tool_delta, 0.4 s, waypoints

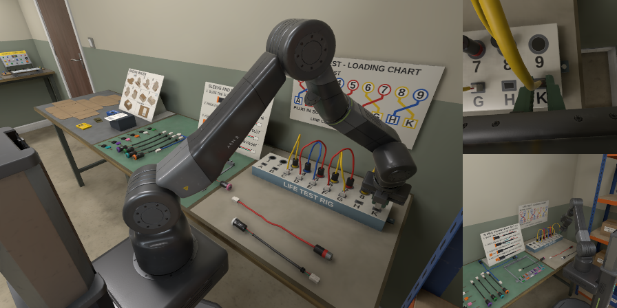R 453 526 582, 29 88 37, 77 2 -64, 16. Base. Camera 605, -1 51 86, 100 2 0

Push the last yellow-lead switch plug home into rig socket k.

R495500509500500501484 B500500500
